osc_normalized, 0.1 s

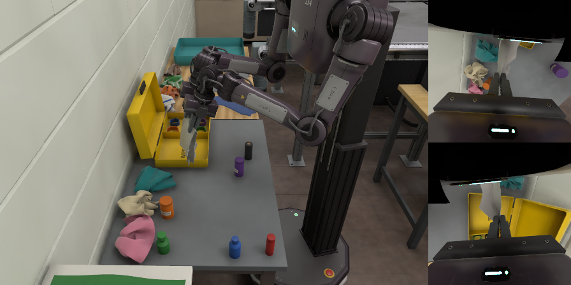R 493 -115 237, 34 -1 -94, 94 -2 34, 4. L 495 -14 236, 34 -1 -94, -94 1 -34, 4. Base. Camera 634 986 905, -17 -79 -59, -97 22 -2

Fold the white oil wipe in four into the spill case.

[0.002, -0.001, -0.001, 0.000, 0.000, 0.000, 0.91, 0.002, -0.001, -0.001, 0.000, 0.000, 0.000, 0.99, 0.003, -0.003, -0.081]
